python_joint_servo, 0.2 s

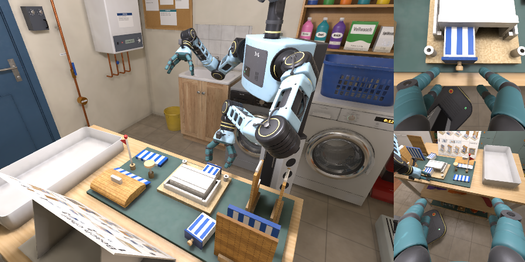R joints 6 49 25 129 -82 96 -116, 400 -251 324, 35 66 -67, 88 -47 0, 112, tips 19 -66 131, 19 66 131, -19 66 131, -19 -66 131. L joints 53 47 -98 135 -151 105 48, 318 190 53, 32 34 -88, 73 -68 1, 68, tips 19 42 131, 19 -42 131, -19 -42 131, -19 42 131. Torso joints 784. Base. Camera 556 846 600, -19 -84 -50, -98 22 0
right.servo_j([0.107, 0.856, 0.444, 2.249, -1.439, 1.677, -2.026])
right.gripper.move(0.112)
right.move_thumb(0.019, -0.066, 0.131)
right.move_index(0.019, 0.066, 0.131)
right.move_middle(-0.019, 0.066, 0.131)
right.move_ring(-0.019, -0.066, 0.131)
left.servo_j([0.933, 0.819, -1.707, 2.358, -2.635, 1.841, 0.831])
left.gripper.move(0.068)
left.move_thumb(0.019, 0.042, 0.131)
left.move_index(0.019, -0.042, 0.131)
left.move_middle(-0.019, -0.042, 0.131)
left.move_ring(-0.019, 0.042, 0.131)
torso.move(0.784)
base.move(0.000, 0.000, 0.000)

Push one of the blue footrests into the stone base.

left.servo_j([0.934, 0.820, -1.706, 2.358, -2.634, 1.839, 0.830])
left.gripper.move(0.047)
left.move_thumb(0.019, 0.031, 0.131)
left.move_index(0.019, -0.030, 0.131)
left.move_middle(-0.019, -0.030, 0.131)
left.move_ring(-0.019, 0.030, 0.131)
